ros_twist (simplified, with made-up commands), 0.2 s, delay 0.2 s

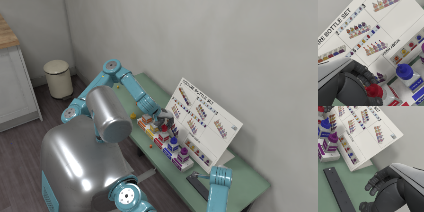R 440 -341 153, -1 0 -100, 92 39 -1, 25, tips 15 27 124, 24 67 125, 6 66 125. L 476 51 121, 0 0 -100, -100 0 0, 26, tips 14 -25 124, 24 -65 125, 7 -67 125. Base. Camera -148 -657 1092, 47 58 -66, 81 -59 6

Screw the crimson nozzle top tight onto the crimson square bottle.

right_twist: {linear: {x: 0.000, y: 0.000, z: 0.000}, angular: {x: 0.00, y: 0.00, z: 0.00}}
right_gripper: {position: 0.025}
right_thumb: {thumb_x: 0.000, thumb_y: 0.000, thumb_z: 0.000}
right_index: {index_x: 0.000, index_y: 0.000, index_z: 0.000}
right_middle: {middle_x: 0.000, middle_y: 0.000, middle_z: 0.000}
left_twist: {linear: {x: 0.001, y: -0.005, z: -0.015}, angular: {x: 0.00, y: 0.00, z: 0.00}}
left_gripper: {position: 0.011}
left_thumb: {thumb_x: 0.008, thumb_y: -0.003, thumb_z: -0.003}
left_index: {index_x: 0.000, index_y: 0.000, index_z: 0.000}
left_middle: {middle_x: 0.000, middle_y: 0.000, middle_z: 0.000}
cmd_vel: {linear: {x: 0.000, y: 0.000}, angular: {z: 0.00}}
